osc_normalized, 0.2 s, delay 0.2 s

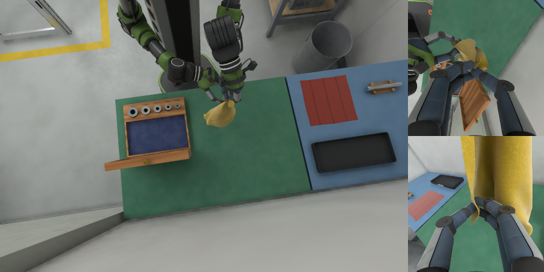R 473 -95 221, 92 20 -35, 16 -98 -12, 0, tips 0 -5 146, 12 3 146, -12 5 147. L 513 -120 382, 17 -1 -99, 98 -11 17, 0, tips 0 0 144, 12 -11 146, -12 -9 146. Base. Camera 698 -356 1111, -16 11 -98, 55 83 0

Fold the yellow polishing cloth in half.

[-0.004, -0.077, 0.035, -0.017, 0.038, 0.021, 1.00, 0.000, 0.000, 0.000, 0.000, 0.000, 0.000, 0.000, 0.000, 0.000, 0.084, -0.025, -0.048, -0.057, 0.004, 0.057, 0.99, 0.000, 0.000, 0.000, 0.000, 0.000, 0.000, 0.000, 0.000, 0.000, 0.000, 0.000, 0.000]
